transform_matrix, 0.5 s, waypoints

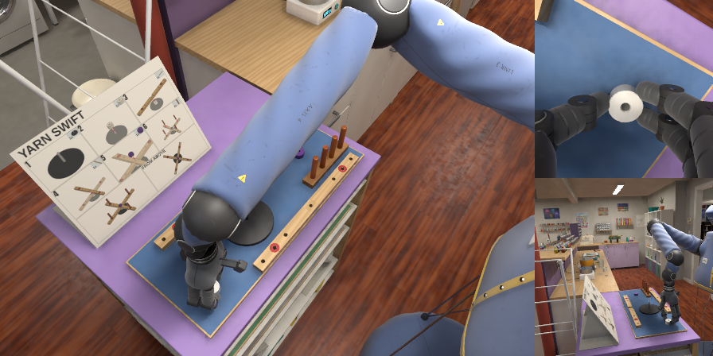R 687 313 37, 0 1 -100, -29 96 1, 26, tips 0 -25 176, 15 21 178, -15 25 178. Camera 408 523 908, 31 -50 -81, -85 -53 0
matrix: -0.956 -0.295 0.000 0.687 -0.295 0.956 0.008 0.313 -0.003 0.007 -1.000 0.037; gripper: 0.026; thumb: 0.000 -0.025 0.176; index: 0.015 0.021 0.178; middle: -0.015 0.025 0.178

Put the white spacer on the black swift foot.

matrix: -0.956 -0.295 0.000 0.686 -0.295 0.956 0.008 0.313 -0.003 0.007 -1.000 0.064; gripper: 0.009; thumb: 0.000 -0.013 0.173; index: 0.015 0.014 0.176; middle: -0.015 0.015 0.176
